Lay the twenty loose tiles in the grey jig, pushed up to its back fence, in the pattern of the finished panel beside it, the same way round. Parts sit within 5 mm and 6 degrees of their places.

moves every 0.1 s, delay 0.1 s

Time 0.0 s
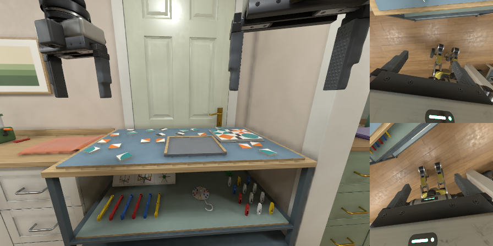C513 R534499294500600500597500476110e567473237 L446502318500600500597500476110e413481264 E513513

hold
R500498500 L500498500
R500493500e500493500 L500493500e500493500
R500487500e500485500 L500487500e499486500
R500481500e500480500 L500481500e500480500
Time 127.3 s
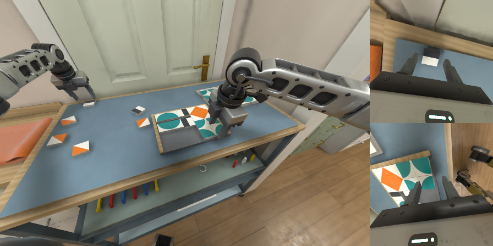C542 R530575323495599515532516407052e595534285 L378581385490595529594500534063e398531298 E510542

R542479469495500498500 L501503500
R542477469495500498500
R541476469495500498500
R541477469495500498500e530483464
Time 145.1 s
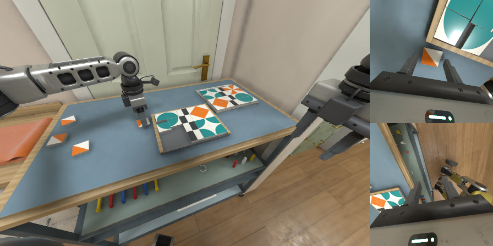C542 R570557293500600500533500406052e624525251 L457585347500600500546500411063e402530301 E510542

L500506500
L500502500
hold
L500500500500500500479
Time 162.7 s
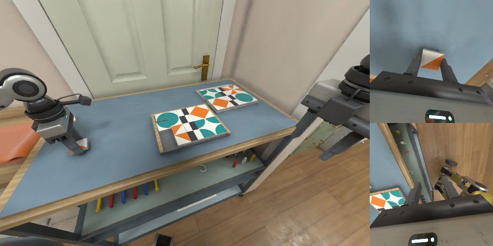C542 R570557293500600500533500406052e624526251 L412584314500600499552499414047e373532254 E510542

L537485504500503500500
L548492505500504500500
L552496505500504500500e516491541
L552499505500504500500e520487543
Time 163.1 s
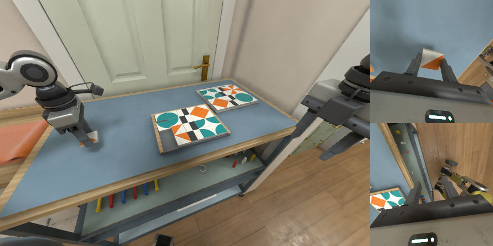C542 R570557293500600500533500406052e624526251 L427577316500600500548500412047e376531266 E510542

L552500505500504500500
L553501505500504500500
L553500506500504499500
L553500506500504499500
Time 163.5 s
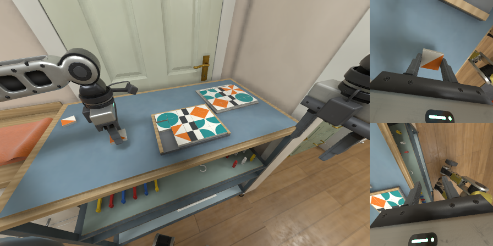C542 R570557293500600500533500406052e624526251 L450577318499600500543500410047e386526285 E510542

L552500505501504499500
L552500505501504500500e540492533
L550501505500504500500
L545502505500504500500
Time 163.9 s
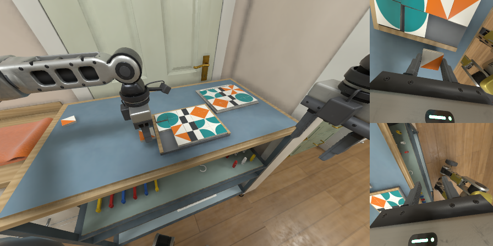C542 R570557293500600500533500406052e624526251 L473577320500600500537500407047e403524301 E510542

L528505503
L511507501500501499505
L501505500
hold
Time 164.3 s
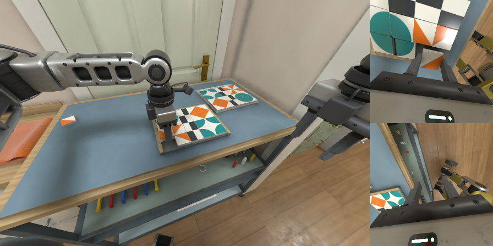C542 R570557293500600500533500406052e624526251 L486579321499600500534500406047e415524308 E510542

hold
L500500500
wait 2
L499506500
L499511500501500500500
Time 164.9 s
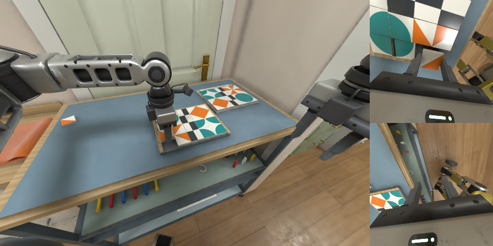C542 R570557293500600500533500406052e624526251 L486579321500600500533500406047e415524308 E510542

L501510501
L504505502
L503504502
L499505502
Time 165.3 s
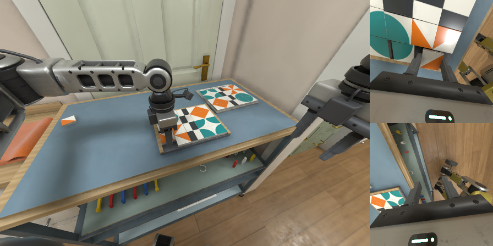C542 R570557293500600500533500406052e624526251 L486583322500600501533501406047e415526309 E510542

L497504505
L496502509
L498501507
L499501503500500500510
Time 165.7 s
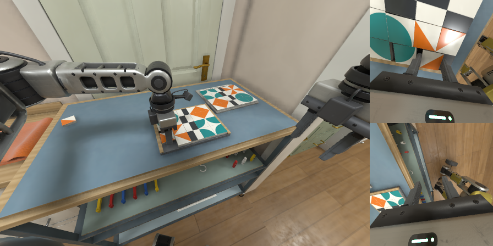C542 R570557293500600500533500406052e624526251 L485585324500600500533500406047e415527309 E510542

L500500501500500500505
L500498501
L500490500
L498481500500501500511
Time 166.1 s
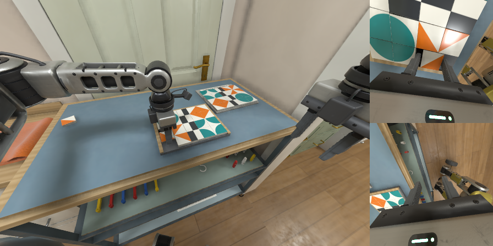C542 R570557293500600500533500406052e624526251 L485585325500600500533500406052e415527308 E510542

L487481502500504500500
L472486506500508500500
L459493509500512500500e469496481
L451497512500515500500
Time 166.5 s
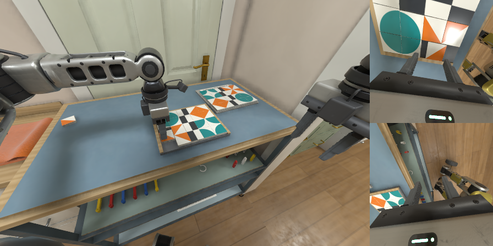C542 R570557293500600500533500406052e624526251 L479578326500600501528500404063e410524306 E510542

L448499512500517500500
L447500512500517501500
L447500512500516501500
L448500513500516500500
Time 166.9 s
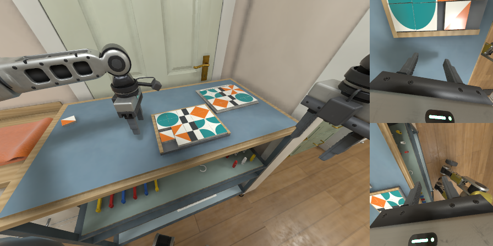C542 R570557293500600500533500406052e624526251 L457577331500600500504500400063e395526295 E510542

L448500512500517500500
L447500512500517501500
L447500512500517501500
L448500512500517500500
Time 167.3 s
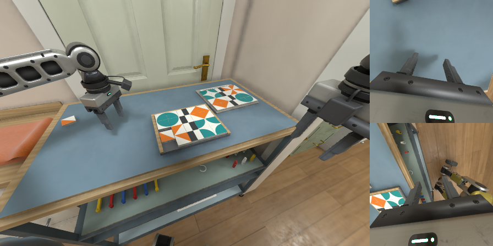C542 R570557293500600500533500406052e624526251 L434577337500600500480500402063e385528284 E510542

L448500513500517500500e491499484
L447500513500517501500
L448499512501517501500
L448500512500516501500
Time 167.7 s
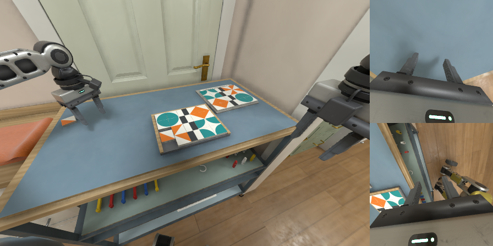C542 R570557293500600500533500406052e624526251 L411577342500600500456500410063e381529277 E510542

L448500512500516500500
L448502512500517500500
L450506512501516501500
L457510511501514501500
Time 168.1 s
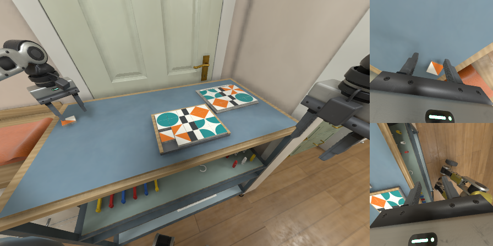C542 R570557293500600500533500406052e624526251 L388577347501600499436500423063e381529276 E510542

L474512507500509501500
L491512503500504501500
L499507501
L501503500
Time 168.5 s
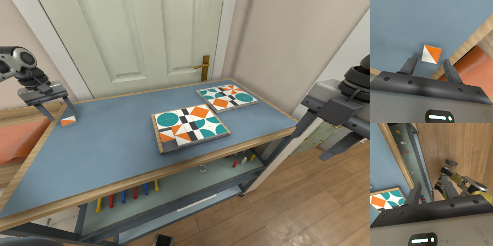C542 R570557293500600500533500406052e624526251 L376582350500600500426500433063e382530279 E510542

hold
hold
L500500501
hold
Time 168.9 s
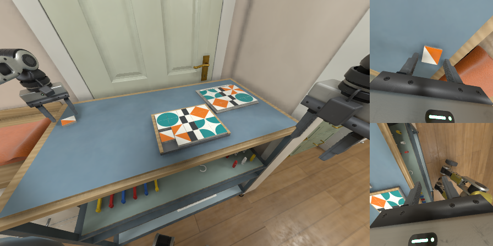C542 R570557293500600500533500406052e624526251 L376583350500600500426500433063e382531278 E510542

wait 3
L500499500
hold
L500500500
hold
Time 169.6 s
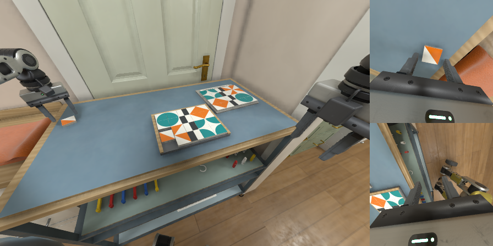C542 R570557293500600500533500406052e624526251 L376582351500600500426500433063e382531279 E510542

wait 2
L500508499
L500515498500500499500
L500516499
L500511500
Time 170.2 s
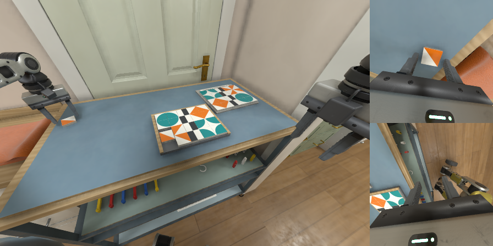C542 R570557293500600500533500406052e624526251 L376586350500600500426500433063e382531278 E510542

Re500501500 L500506500e500497501
L500503500500500500479
hold
hold
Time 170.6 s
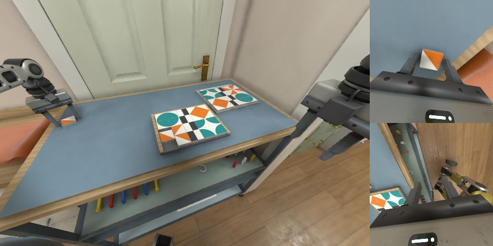C542 R570557293500600500533500406052e624526251 L376589350501600500426500433062e382531278 E510542

hold
L500498500500500500490
L500488500
L502477499500501500500
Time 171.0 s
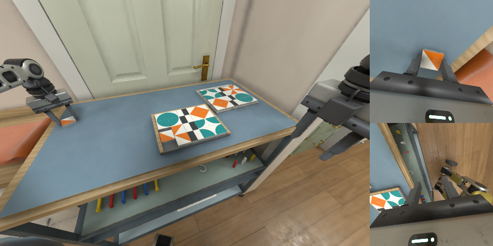C542 R570557293500600500533500406052e624526251 L376589350501600500426500433047e382531278 E510542

L511474496500505500500
L522477493500511500500
L536485487500518500500
L549492483500524500500
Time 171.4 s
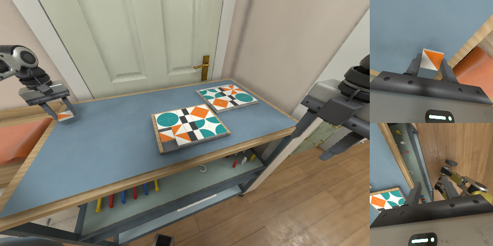C542 R570557293500600500533500406052e624526251 L381579349500600500420500440047e381529276 E510542

L555497481499527500500
L557499480499528500500
L557500480500528500500
L556501480500528499500
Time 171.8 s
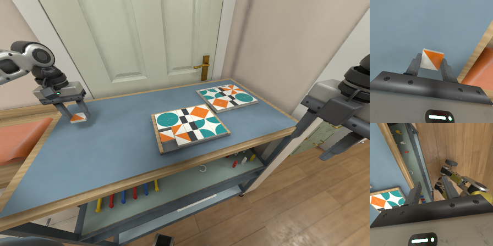C542 R570557293500600500533500406052e624526251 L403577341499600500403499474047e379530273 E510542

L556501480499528499500e506496510
L557501481499528499500e508494515
L557500481500528500500
L557500480499528500500
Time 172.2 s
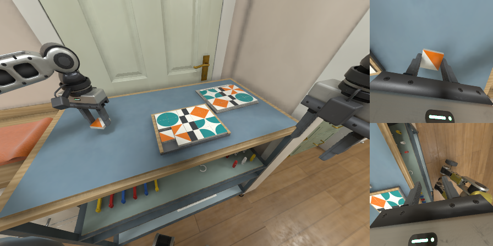C542 R570557293500600500533500406052e624526251 L428577332500600500401500516047e381528277 E510542

L556500481499527499500
L556500481500527499500
L556500480500528499500e528492531
L556500480500528500500
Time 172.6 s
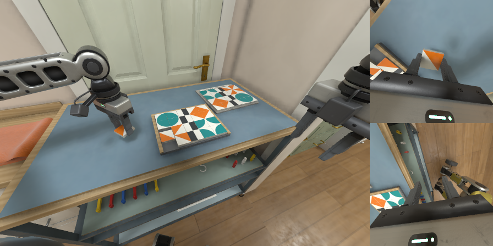C542 R570557293500600500533500406052e624526251 L452577324500600500416500554047e389527289 E510542

L555500481500527500500
L555500481500527499500
L553501482500526499500
L547502484500523500500
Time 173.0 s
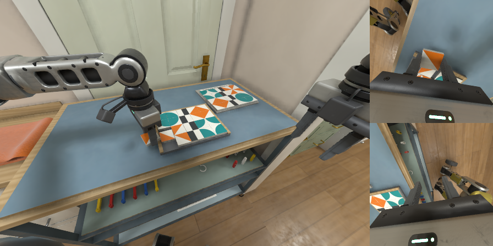C542 R570557293500600500533500406052e624526251 L476577315499600500446499584047e405524303 E510542

L529505490499514500500
L512507496500506499505e511501505
L502506500500501499500e500498500
Re501498498 Le501500500
